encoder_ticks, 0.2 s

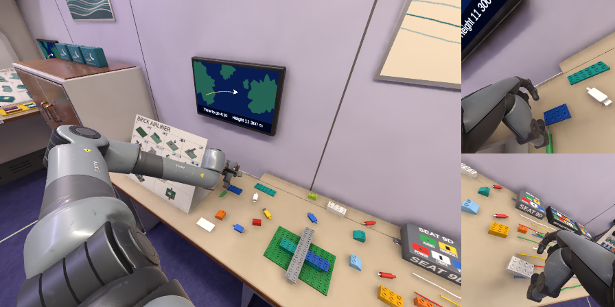R joints 9 59 -42 137 10 -86 80, 458 -209 845, 0 -1 -100, 96 -29 1, 26, tips 17 17 108, 27 75 109, 6 43 75, -13 40 67. L joints 16 95 -50 109 32 -37 86, 537 485 831, 6 1 -100, -90 -43 -6, 25, tips 17 -18 107, 27 -75 109, 6 -44 75, -13 -41 67. Torso joints 622. Base. Head 45 35. Camera 112 62 1394, 58 58 -57, 71 -71 0
2151,2725,1567,3602,2167,1073,2956,26,17,17,108,27,75,109,6,43,75,-13,40,67,2228,3129,1479,3291,2410,1622,3022,25,17,-18,107,27,-75,109,6,-44,75,-13,-41,67,622,0,0,2048,2560,2446

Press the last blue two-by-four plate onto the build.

2151,2725,1568,3602,2167,1073,2955,25,17,17,108,27,75,109,6,44,74,-13,40,67,2241,3097,1469,3287,2389,1599,3029,25,17,-17,107,27,-75,109,6,-44,75,-13,-41,67,622,0,0,2048,2559,2446
